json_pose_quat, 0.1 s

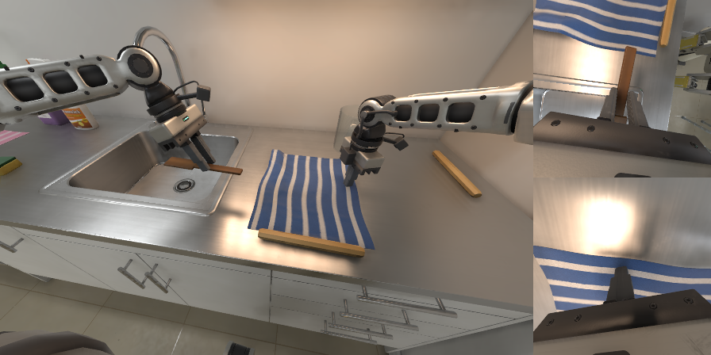R 556 -123 923, 0 0 -100, -92 -39 0, 0. L 424 242 1023, 0 -40 -91, -100 0 0, 19. Base. Camera 122 20 1277, 73 18 -66, 24 -97 0
{"right": {"position": [0.556, -0.123, 0.923], "rotation": [0.002, -0.833, 0.553, 0.001], "gripper": 0.000}, "left": {"position": [0.424, 0.242, 1.023], "rotation": [0.145, 0.693, -0.691, 0.147], "gripper": 0.019}, "base": [0.000, 0.000, 0.000]}

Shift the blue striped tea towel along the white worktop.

{"right": {"position": [0.564, -0.148, 0.921], "rotation": [0.000, -0.833, 0.553, 0.001]}, "left": {"position": [0.425, 0.242, 1.023], "gripper": 0.000}}
